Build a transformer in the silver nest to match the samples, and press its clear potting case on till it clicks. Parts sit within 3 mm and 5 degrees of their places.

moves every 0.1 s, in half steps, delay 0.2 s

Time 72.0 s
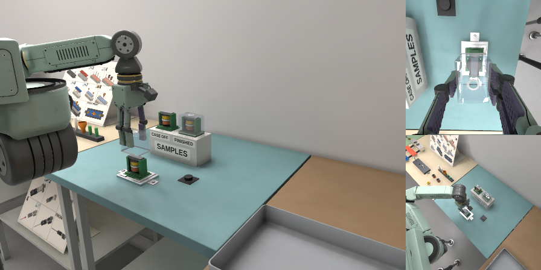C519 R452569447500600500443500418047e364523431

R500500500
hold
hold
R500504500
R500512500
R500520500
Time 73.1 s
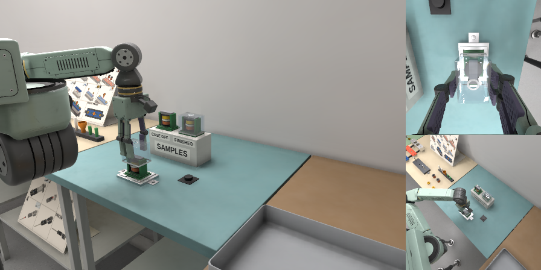C519 R452577446500600500442500418047e364527432

R498524499
R500514500
R500508500
hold
hold
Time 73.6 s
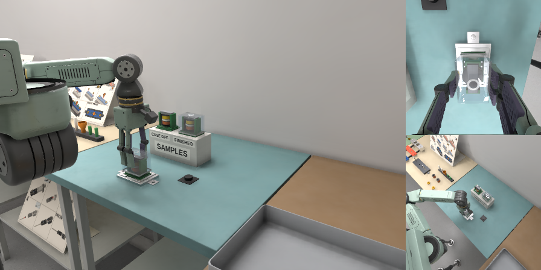C519 R452583446500600500442500418047e363530432

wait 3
R500502500
R500504500
R500506500
R500506500
R500506500
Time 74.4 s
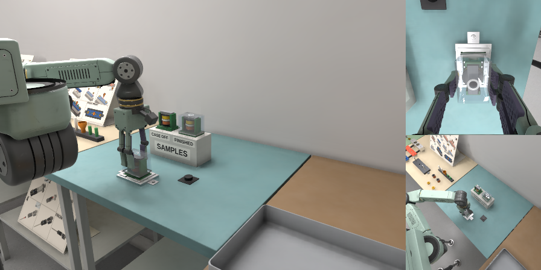C519 R452583447500600500442500418047e363530432

R500506500
R500506500
R500506500
hold
hold
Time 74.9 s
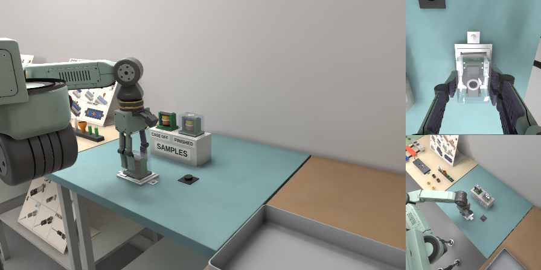C519 R452584446500600500442500418047e363531433

R500502500
R500500500
R500498500
R500496500
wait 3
R500500500
hold
R500500500
hold
hold
R500500500500500500514
R500500500500500500511
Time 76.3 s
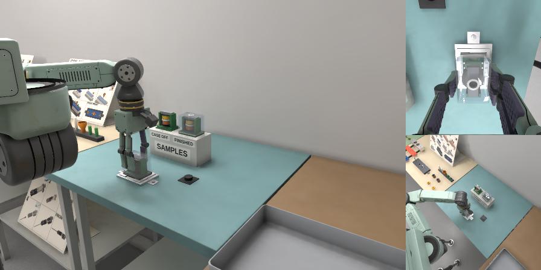C519 R452584447500600500442500418047e363531433

hold
hold
hold
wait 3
R500488500500500500522
R500470500
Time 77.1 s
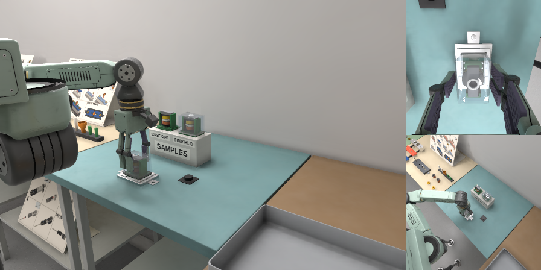C519 R452584447500600500442500418058e363531433

R500450500
R500434500
R498424493
R497426488
R495440484
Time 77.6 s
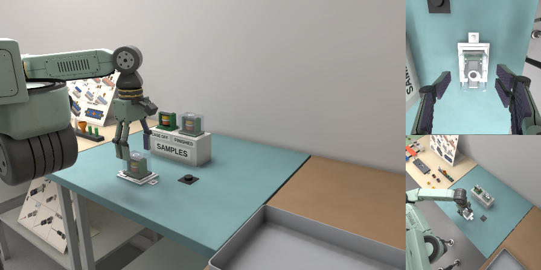C519 R452573446500600500442500418080e364524431

R494454481
R493472485
R495484489
hold
hold
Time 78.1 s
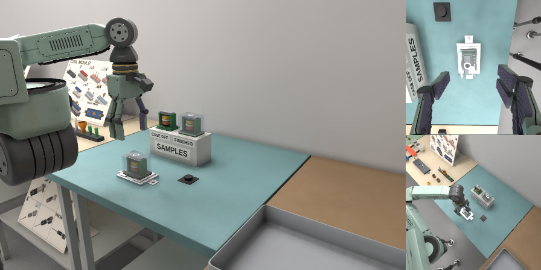C519 R451560442500600501442500418080e364519429

R500500500
hold
hold
hold
hold
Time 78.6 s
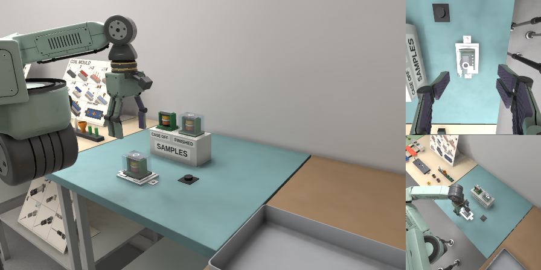C519 R451559442500600500442500418080e364519429

hold
hold
hold
hold
hold
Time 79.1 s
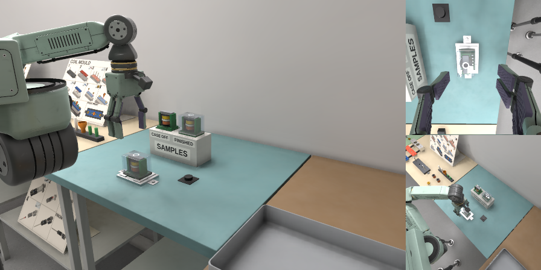C519 R451559442500600500442500418080e364519429

done
